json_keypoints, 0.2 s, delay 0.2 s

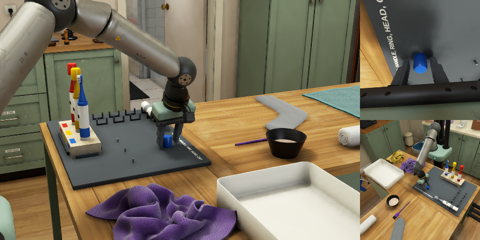R 569 345 35, -4 34 -94, -99 -11 0, 39. Base. Camera 142 -773 524, 36 87 -34, 92 -38 0
{"arm": {"points": [573.3, 304.2, 148.0, 598.1, 348.7, 35.4, 539.2, 342.1, 35.4]}, "base": [0.0, 0.0, 0.000]}

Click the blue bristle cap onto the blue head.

{"arm": {"points": [573.4, 304.4, 147.8, 578.9, 346.7, 35.2, 558.8, 344.4, 35.2]}, "base": [0.0, 0.2, 0.000]}
